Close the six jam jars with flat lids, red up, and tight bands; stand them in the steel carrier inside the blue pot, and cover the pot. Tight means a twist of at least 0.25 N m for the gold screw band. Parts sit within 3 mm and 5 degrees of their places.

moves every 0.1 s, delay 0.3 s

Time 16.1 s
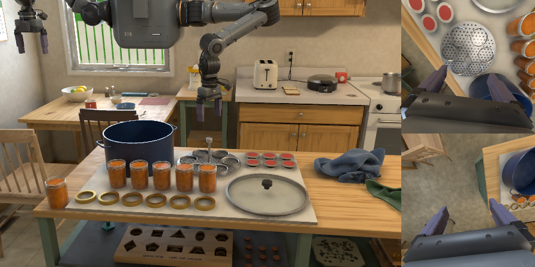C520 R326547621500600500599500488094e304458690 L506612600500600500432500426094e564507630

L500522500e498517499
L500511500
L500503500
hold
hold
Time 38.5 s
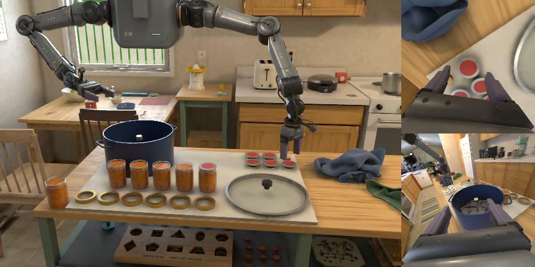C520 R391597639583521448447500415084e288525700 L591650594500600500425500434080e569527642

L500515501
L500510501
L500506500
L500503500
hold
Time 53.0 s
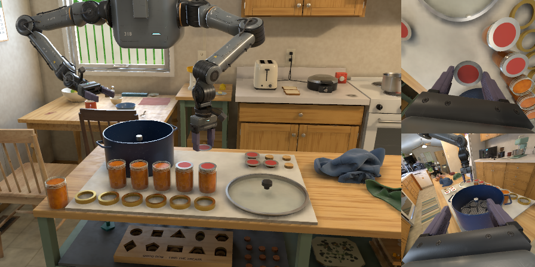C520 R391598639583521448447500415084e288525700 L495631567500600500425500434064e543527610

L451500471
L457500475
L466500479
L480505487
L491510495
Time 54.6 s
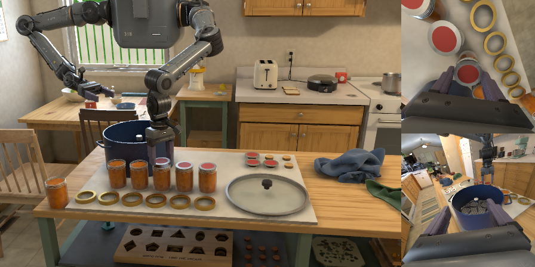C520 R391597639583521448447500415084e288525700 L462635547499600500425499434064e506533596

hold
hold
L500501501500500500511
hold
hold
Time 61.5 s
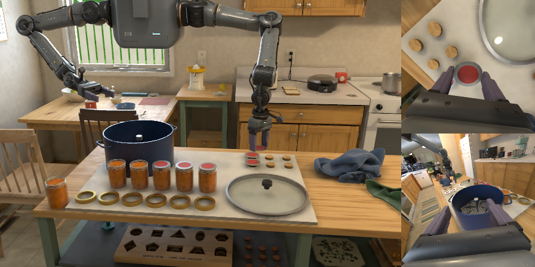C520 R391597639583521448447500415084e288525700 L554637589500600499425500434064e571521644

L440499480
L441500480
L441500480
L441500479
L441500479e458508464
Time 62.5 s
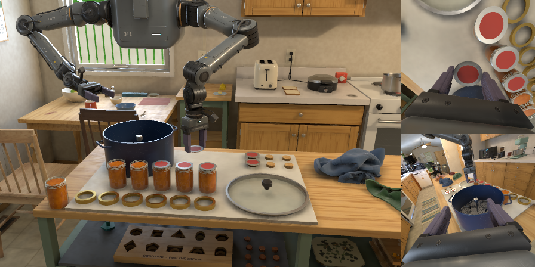C520 R391597639583521448447500415084e288525700 L489631566500600500425500434064e541527609

L441500480
L443500480
L450500482
L459500486
L475505491
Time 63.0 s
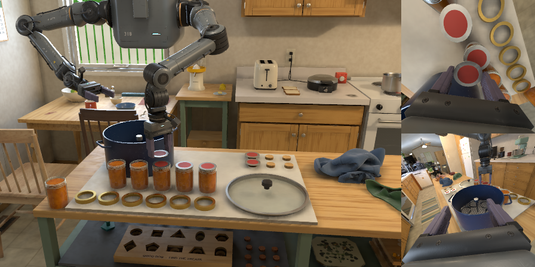C520 R391597639583521448447500415084e288525700 L457631554500600501425501434064e511531597

L488509496
L497507498
L500503499
hold
hold
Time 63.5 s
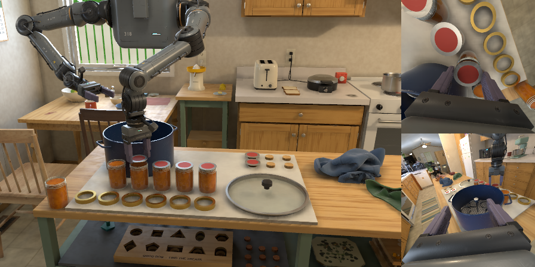C520 R391597639583521448447500415084e288525700 L441634548500600500425500434064e487534596

hold
L500503501
L500506502
L500508501
L500508500
L500505500
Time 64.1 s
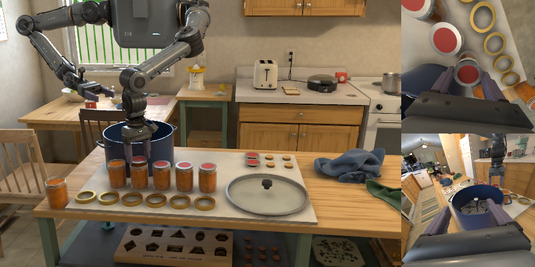C520 R391597639583521448447500415084e288525700 L441634549500600500425500434064e487534596

L500503500
hold
hold
hold
L500501500500500500511
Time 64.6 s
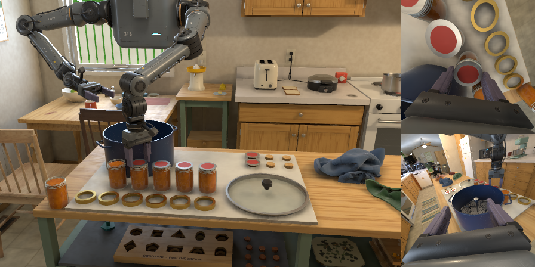C520 R391597639583521448447500415084e288525700 L441638549500600500425500434064e486536596

hold
hold
hold
hold
hold
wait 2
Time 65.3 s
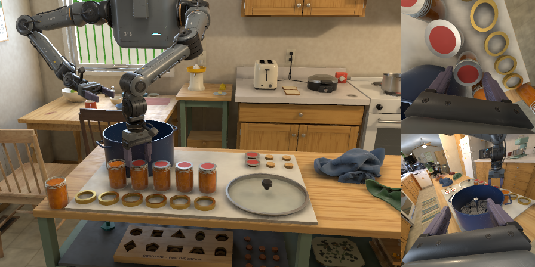C520 R391597639583521448447500415084e288525700 L441638549500600500425500434075e486536597

L501494500
L502488501500500500505
L510482505
L521480512
L536486521e552489498
L547494527
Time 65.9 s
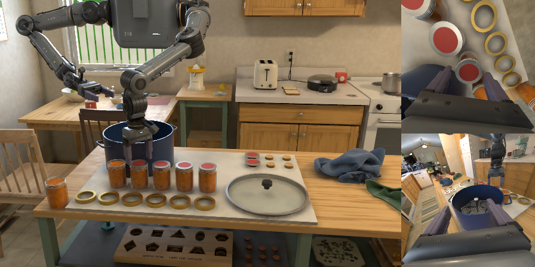C520 R391597639583521448447500415084e288525700 L442634549500600500425500434075e488535596

L552499531
L553500532
L553501532
L554501532
L553501532
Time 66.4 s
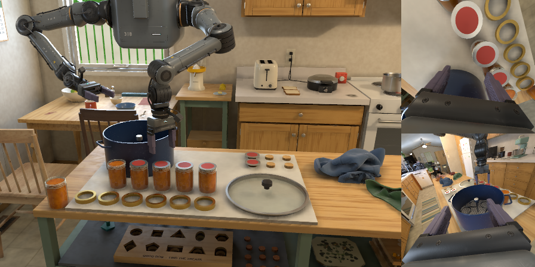C520 R391597639583521448447500415084e288525700 L465629563500600500425500434080e517530598

L553503532
L554508532e543493534
L554512532e539493536
L553515531e536493538
L553516531e532495540
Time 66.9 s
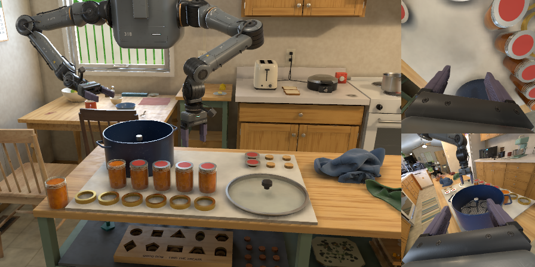C520 R391597639583521448447500415084e288525700 L494630581500600500425500434080e547528613

L554516531e529493541
L554517532
L554517532
L553516531
L551516529
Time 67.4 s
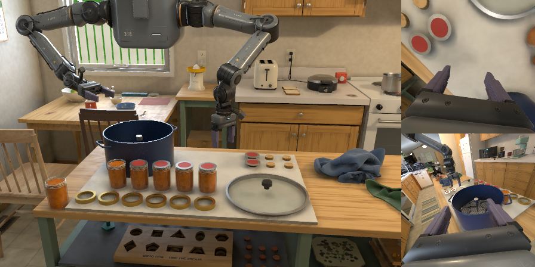C520 R391597639583521448447500415084e288525700 L524639599500600500425500434080e566524635

L546515526
L533513519
L521510512
L509506506
L503503502500500499500
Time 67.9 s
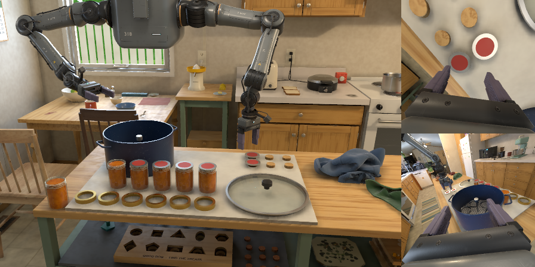C520 R391597639583521448447500415084e288525700 L553648616500600500425500434080e575519655

hold
hold
hold
L500504499
L500509499
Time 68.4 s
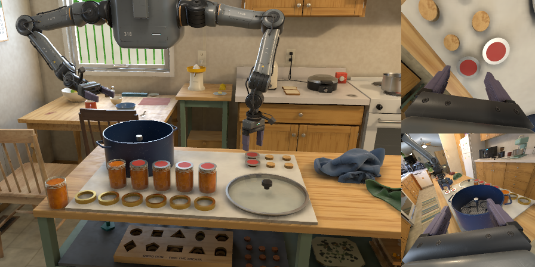C520 R391597639583521448447500415084e288525700 L555650617501600500425500434080e575519656

L500514500
L500517500
L500514500
L500510500
L500506500
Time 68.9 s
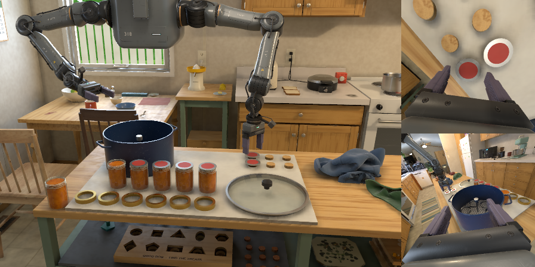C520 R391597639583521448447500415084e288525700 L555656617501600500425501434080e574523652

L500503500
hold
hold
L500500500500500501474
hold
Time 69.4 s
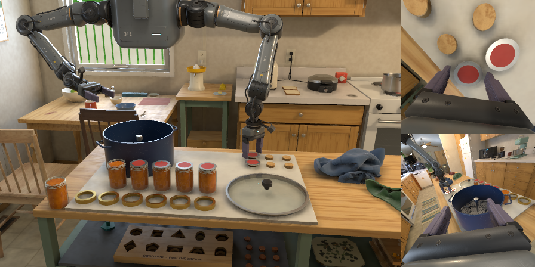C520 R391597639583521448447500415084e288525700 L555659617501600500425501434080e573524651

hold
hold
hold
hold
L500500500500500500490
L500500500500500500490
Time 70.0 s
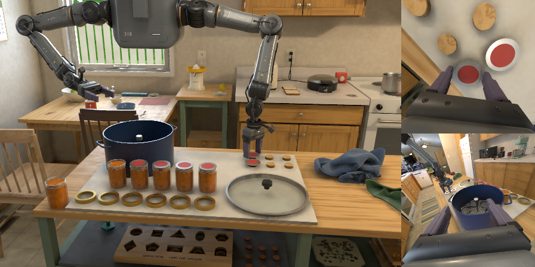C520 R391597639583521448447500415084e288525700 L555659617500600500425500434064e573524651

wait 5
L498496499
L494490497
L482476491
L469464486
L459458480
L454457478
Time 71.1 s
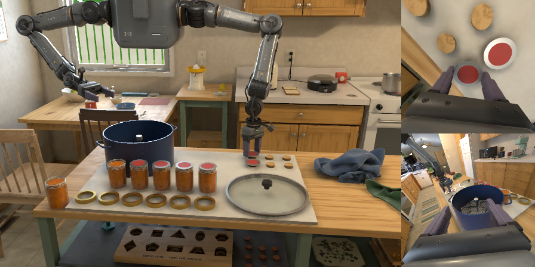C520 R391597639583521448447500415084e288525700 L553655616500600500425500434064e574522652

L452456477
L451457477e490496473
L450459476
L449462474
L446473475
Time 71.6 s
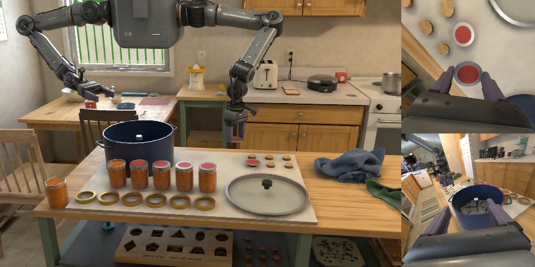C520 R391597639583521448447500415084e288525700 L532634606500600500425500434064e573520649

L443483473
L441492472
L441498473e453502451
L442500473e448497454
L443500472499500500500e448497461
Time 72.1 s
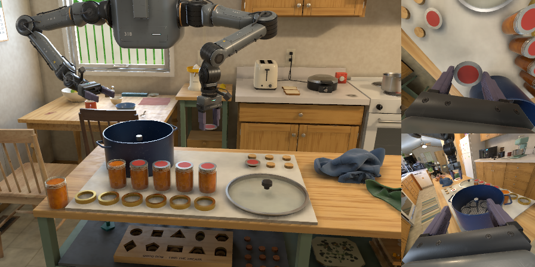C520 R391597639583521448447500415084e288525700 L503617592500600500425500434064e561520626

L442500473e445497466
L442500473e441495470
L442500472e440497476
L442500472e440501482
L442500473
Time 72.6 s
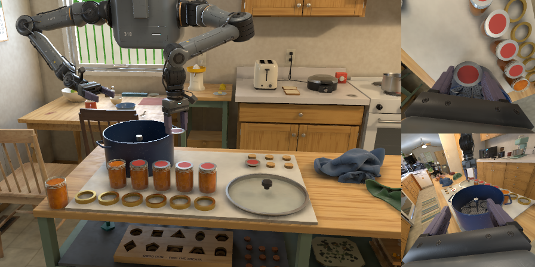C520 R391597639583521448447500415084e288525700 L467616574500600500425500434064e526519599

L443500473
L444505474e429499497
L448512475e427502504
L460523480
L474535487
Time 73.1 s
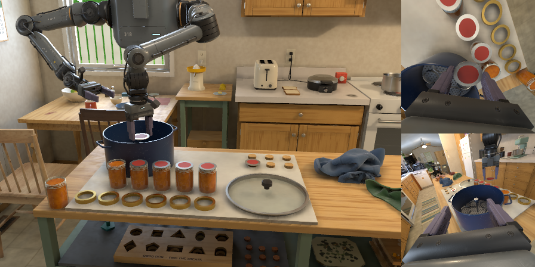C520 R391597639583521448447500415084e288525700 L439616560500600500425500434064e498520593

L488535493
L497527497
L502516499
L501507500
hold
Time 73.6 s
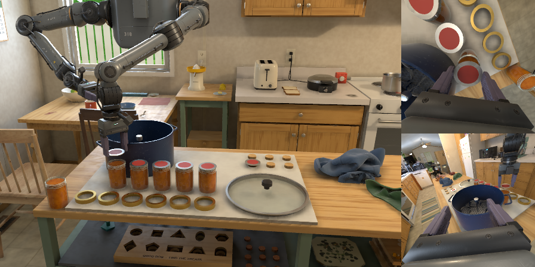C520 R391597639583521448447500415084e288525700 L419630551500600500425500434064e466529599

hold
L501500500
hold
hold
hold
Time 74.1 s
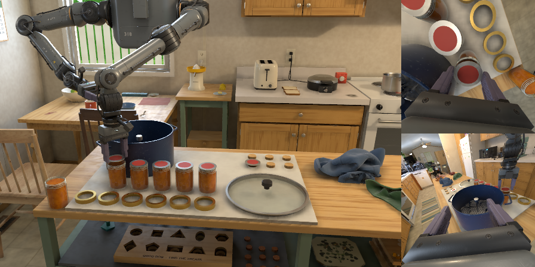C520 R391597639583521448447500415084e288525700 L419634551500600500425500434064e464532600

L501503500
L501505499
L501507499
L500507500
L500506501
L500504500
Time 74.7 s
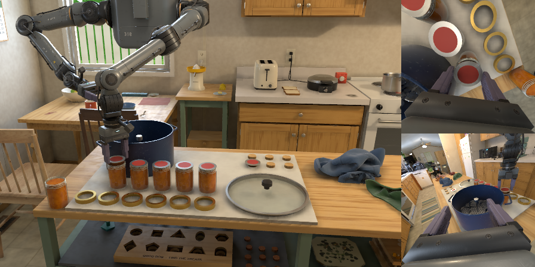C520 R391597639583521448447500415084e288525700 L420635551500600500425500434064e464532601

hold
L500500500500500499500
hold
hold
L501501500500500500511
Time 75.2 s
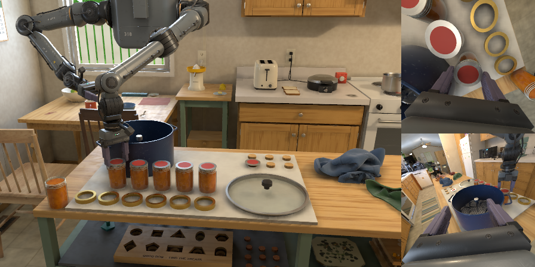C520 R391597639583521448447500415084e288525700 L420638551500600500425500434064e462534602

hold
hold
hold
hold
hold
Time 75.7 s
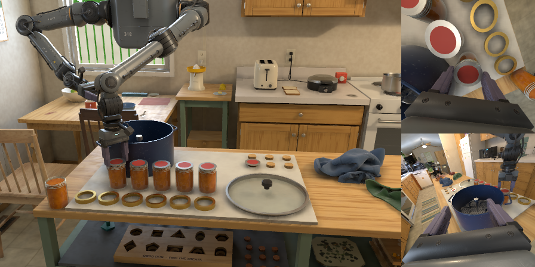C520 R391597639583521448447500415084e288525700 L420638551500600500425500434064e461534602

hold
hold
L500495500
L500489500
L500477499
L501467500501500500505
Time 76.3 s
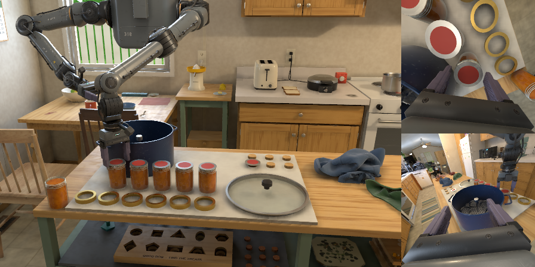C520 R391597639583521448447500415084e288525700 L420638551501600500425500434075e461535603

L507464502
L516469506
L531480511
L546491515
L555498518
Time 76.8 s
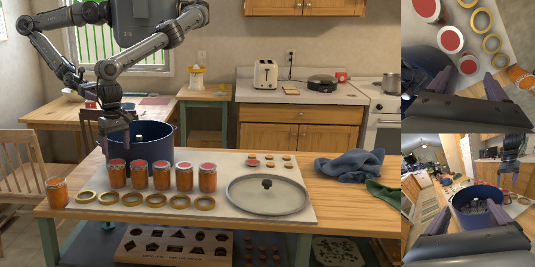C520 R391597639583521448447500415084e288525700 L421624551501600500425501434075e470525597

L557499520
L558500521
L558501521
L558502520
L558504520
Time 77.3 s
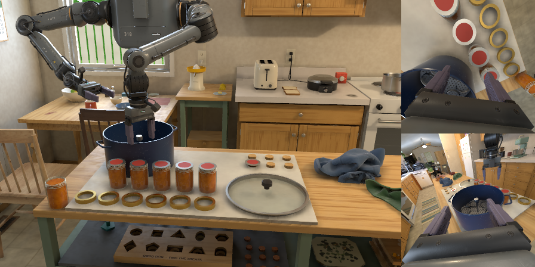C520 R391597639583521448447500415084e288525700 L449618561501600500425500434080e511519594

L558509520e552497524
L558514520e547498526
L558518519e544501529
L558521520e540505531
L559522520e538503533
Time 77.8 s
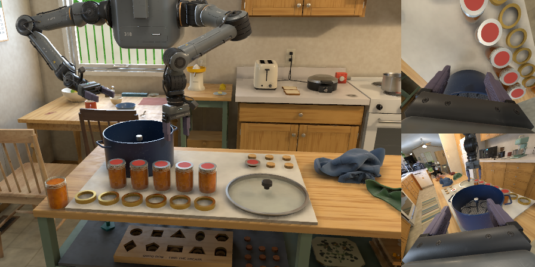C520 R391597639583521448447500415084e288525700 L478621571500600500425500434080e535519603

L558522520e535501534
L558522520e531503535
L558522520e527501534
L559522519e523499532
R500500500 L558521519
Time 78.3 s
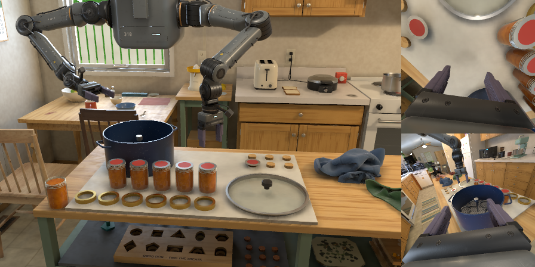C520 R391598639583521448447500415084e288525700 L511632582500600500425501434080e557520621

L555521519
L548520516
L534517511
L520513507
L509508503
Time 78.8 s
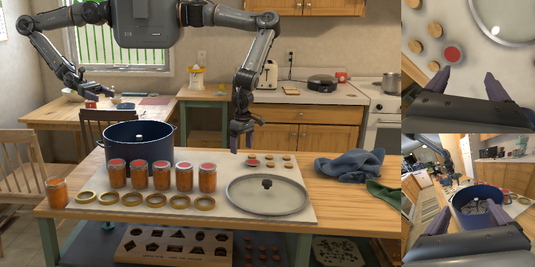C520 R391597639583521448447500415084e288525700 L543644594500600501425501434080e568521638

hold
hold
hold
hold
L500505499500500501500
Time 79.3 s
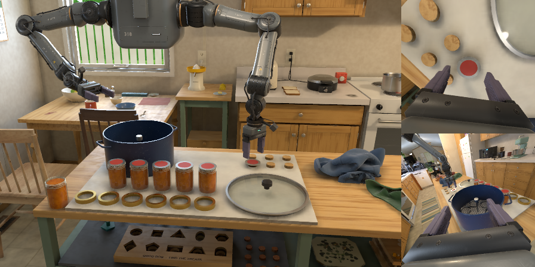C520 R391597639583521448447500415084e288525700 L553650597501600500425501434080e570522641

L499510499
L499514500
L500516499
L500514500
L500509500
L500505500
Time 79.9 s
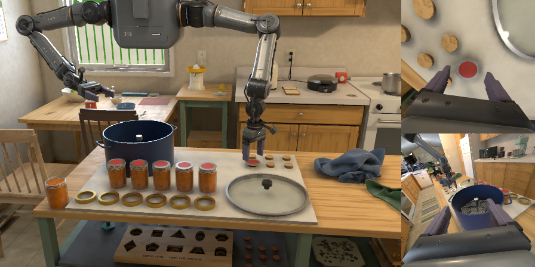C520 R391597639583521448447500415084e288525700 L553654597500600500425500434080e568524639

L500503500
hold
hold
L500500500500500500474
hold
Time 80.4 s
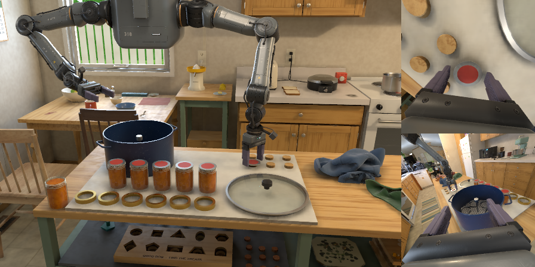C520 R391597639583521448447500415084e288525700 L553659597500600500425500434080e567527637

hold
hold
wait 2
L500500500500500500490
L500500500500500500490
hold
